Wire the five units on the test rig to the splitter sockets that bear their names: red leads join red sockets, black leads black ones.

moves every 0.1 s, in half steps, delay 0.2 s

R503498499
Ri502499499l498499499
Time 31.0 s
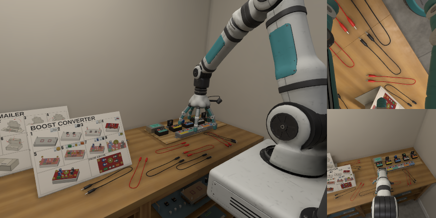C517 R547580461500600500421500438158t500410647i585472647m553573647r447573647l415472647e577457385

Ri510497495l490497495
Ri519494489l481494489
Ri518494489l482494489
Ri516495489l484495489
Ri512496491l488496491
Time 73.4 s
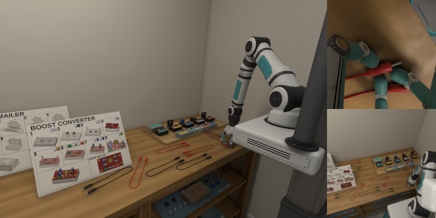C517 R622644529501600501417502444021t500482633i612463630m511515633r489515633l387464629e625484499

Rt500505500m497496500r503496500
Rt500499500m499500500r504496500
Rt500501500m499499500r501500500
Rt500504498i500500499m498498498r502499498l502500502
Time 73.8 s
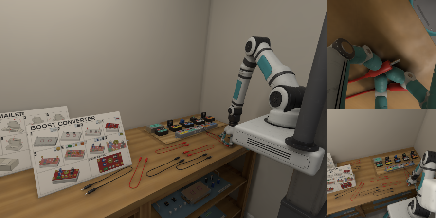C517 R622644529501600501417502444012t500486633i611464631m508511633r491511633l387464629e625484499

Ri498500501l505501504
Ri498501502l506502505
Ri499500501l506502505
Rl505502504
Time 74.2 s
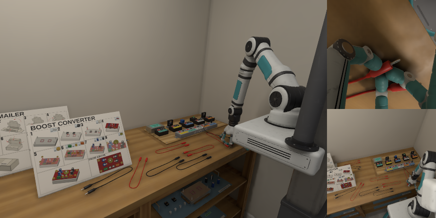C517 R622644529502600501417502444011t500487633i607465634m508512633r492511632l390464632e625484499

Rl505502504
hold
Ri499500501
R501496498
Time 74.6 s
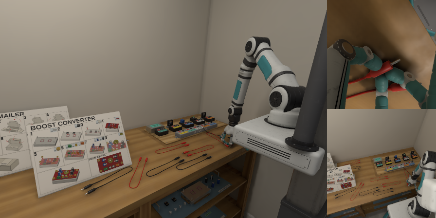C517 R622644529502600501417502444011t500487633i607465634m508512633r492511632l394466635e625484499

R501488498
R502472504498498499500
R505452513
R511432527500496500500
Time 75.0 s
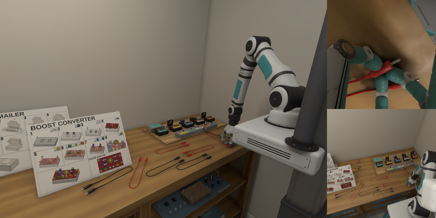C517 R622643529502600501417502444011t500487633i607465635m508512633r492511632l397467637e625483499

R519422537500494500500
R533428551500488500500
R548442561499480502500
R559460569499474502500
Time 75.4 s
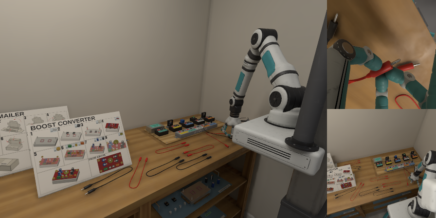C517 R625628536502600501420502441011t500487633i607465635m508512633r492511632l397467638e628475491

R566476574500472500500
R565496578501472498500
R560514579501474498500
R553528579500478500500
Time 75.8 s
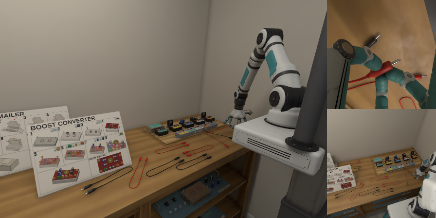C517 R638621551501600501432501427011t500487633i607465635m508512633r492511632l397467638e635474491

R546538575500480500500
R534550560503484499500
R524560543503488499500
R515558527
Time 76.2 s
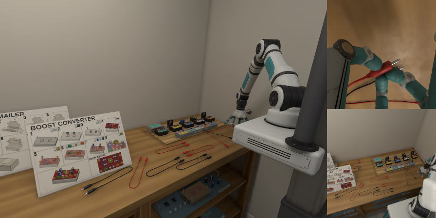C517 R648628568501600500445501416011t500487633i607465635m508512633r492511632l397467638e641486501

R512550515501496498500
R507538504
R504528498
R502518497
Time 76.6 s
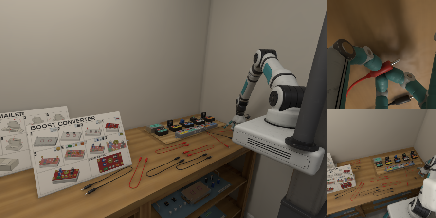C517 R652640574501600501450501414011t500487633i607465635m508512633r492511632l397467638e643498508

R502510497t500502498m499498499
R501504496t500501500m500499500r500499500
Rt500499500m500501500r500501500
Rr499501500
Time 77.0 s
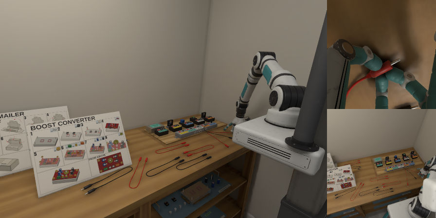C517 R652644574501600502449502414011t500487633i607465635m508512633r492511632l396467637e644501510

Rt500499500m501501500
Rt500499500m501501500r499501500
Rt500497500m502503500r498503500
Rt500494499i502499498m503504500r496504500l498499499
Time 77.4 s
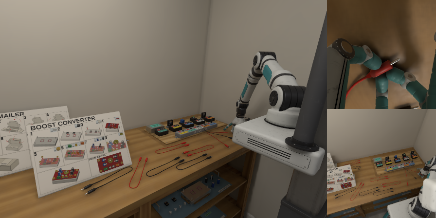C517 R652644574501600502449502414014t500486634i607465635m508513633r492512633l396467637e644501510

Ri504499496l495498496
Ri505499496m502502500r498502500l495497495
Ri505499496l492497492
R501498496500500500500m501500500
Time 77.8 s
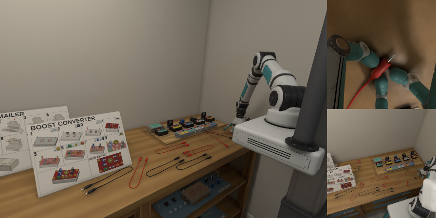C517 R652644574501600502449502414023t500480633i608464633m511516633r488516633l393465634e644501510

Rl492497492
Rl497499497
Ri501500499l498499498
R498494499
R498478499
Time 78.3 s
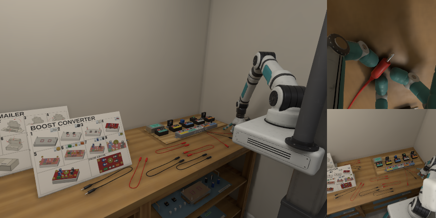C517 R652644574501600502449502414024t500480633i612464630m512516633r488516633l389464631e644501510

R499462497i502499498l497499497
R499452497
R499454497
R499470497i501500499
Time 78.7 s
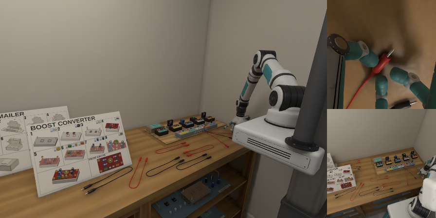C517 R652640574501600502449502414024t500480633i611464631m512516633r488516633l389464631e644498509

hold
hold
R501498498
R499496497t500502500m499499500r501499500l498500498
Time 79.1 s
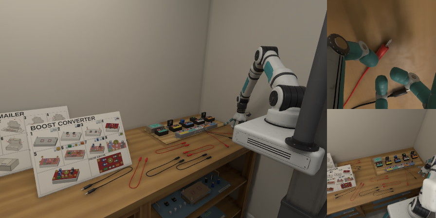C517 R652634574501600502449502414024t500480633i613464629m512516633r488516633l389464631e643494506

R492492490t500502499i498500502m499498499r501498499l499500499
R481490478500498500500t500501500i499500500m499499500r501499500l498500498
R462490457500496500500l497499497
R442494439500494500500
R432502430500494500500i504499496
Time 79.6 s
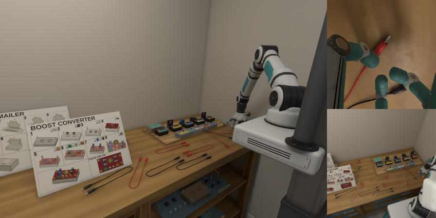C517 R651633572501600501450502413021t500481632i613463629m511515632r489515632l390464632e642492505

R435508432500494500500i504499496
R453510449
R471510468i504499496
R488506485i504499496
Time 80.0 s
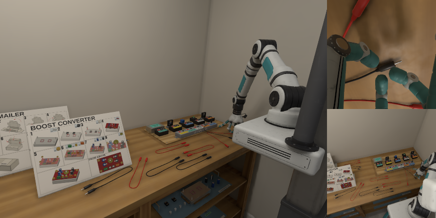C517 R638634558501600502454502411021t500481633i610464632m511515633r489515633l389464631e635486501

R497500493499498502500
R501498498
hold
R501502498500502500500
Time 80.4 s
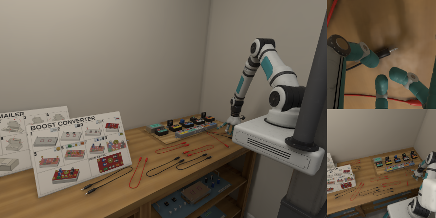C517 R634635554501600501455502411021t500481633i610465632m511515633r489515633l388464630e633485501

R501516498500512500500
R501530498500522500500
R500536500500522500500
R500534500501516498500
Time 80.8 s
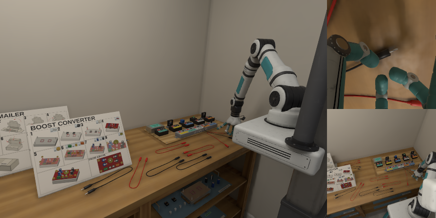C517 R634637554501600501452501412021t500481633i610465632m511515633r489515633l388464630e633486502

R501524498
R501512498502502501500
hold
hold
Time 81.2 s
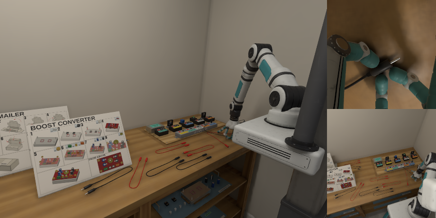C517 R634644554502600501442502419021t500481633i610465632m511515633r489515633l388464630e633491505

hold
Rt500503500i503499497m498498500r502497500l499500499
Rt500505500m497496500r503496500
hold
Rt500505500m498496500r503496500
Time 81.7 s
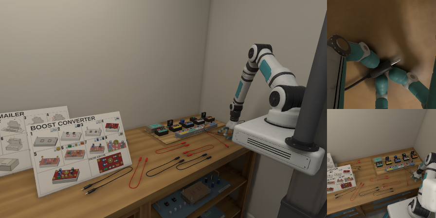C517 R634644554501600502441502419019t500482633i610465632m510514632r490514632l388464630e633492505

Rt500505500m498496500r502496500
Rt500501500m500499500r500499500
Rt500503498i501499499m499498499r501498499l500499500
Ri499500501m498498498l502500501
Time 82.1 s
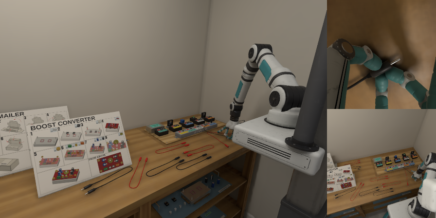C517 R634644555501600502441502419011t500487633i610465632m508511633r492511633l389464631e633492505

Ri498500502l503501502
Ri497501502l504501503
Rl506502505
Ri498501502
Ri495502504l506502505
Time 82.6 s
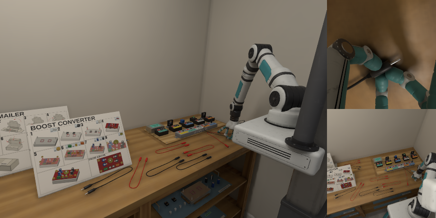C517 R634644555501600502441502419011t500487633i608465633m508511632r493511633l390464631e633492505

R501500496
R501496496i497501502l506502505
R499482497i497501502
R498462499i496501502
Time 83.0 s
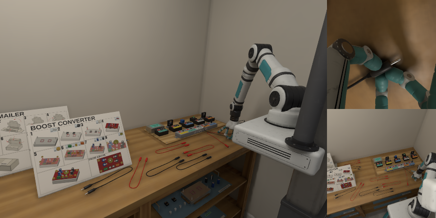C517 R634644555501600502441502419011t500487633i606466635m507511632r492511633l391465633e633491505

R490438510
R481420528503500499500
R467412548504498498500
R453416565507498497500
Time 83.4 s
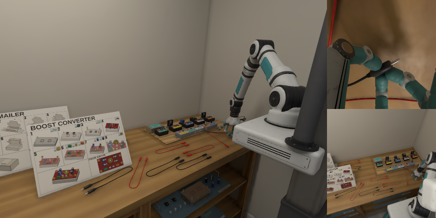C517 R632635556501600502441502419011t500487633i602467637m507511632r492511633l397466637e633487502

R444428578507498497500
R443442584507496497500
R442468586508496498500
R440498588509498497500
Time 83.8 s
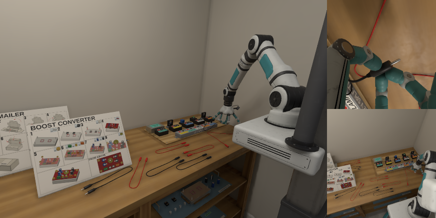C517 R622618571503600506443507418011t500487633i602467637m507511632r492511633l397466637e628481497

R447532578508498498500
R462560556506498499500
R479568531506498499500
R492558512
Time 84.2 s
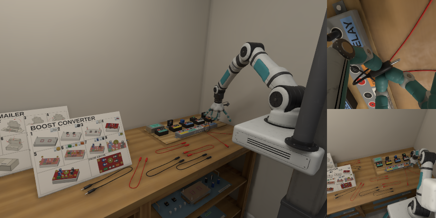C517 R610620589505599512445512418011t500487633i602467637m507511633r492511633l397466637e621490504

R500542500
R502532497
R501526496
R501522496
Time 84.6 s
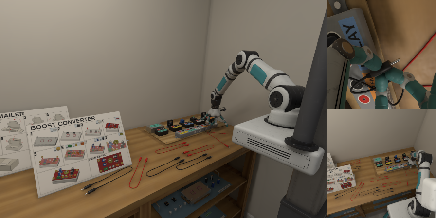C517 R608632592505599513445514417011t500487633i602467637m507511633r492511633l397466637e619501509

R501516496
R502518494
R502522494
R502526494
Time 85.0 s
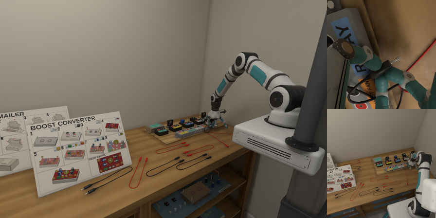C517 R608635592504599514445514417010t500487633i602467637m507511633r494510631l397466637e619503510

R503514495
R504506493
R504486493
R506460492
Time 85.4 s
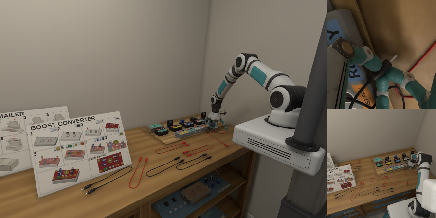C517 R609638591504599514445514417010t500487632i602467637m507512633r494511632l397466637e619504511

R499432494500504500500
R488412504500512500500
R465416522502526501500
R442436543503542502500
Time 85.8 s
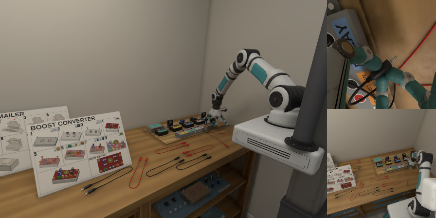C517 R609628590505599514444514419010t500487633i602467637m507511633r493511632l397467637e620498508

R426468556503554502500
R417500562505560503500
R424530555505556503500
R440554542505544503500
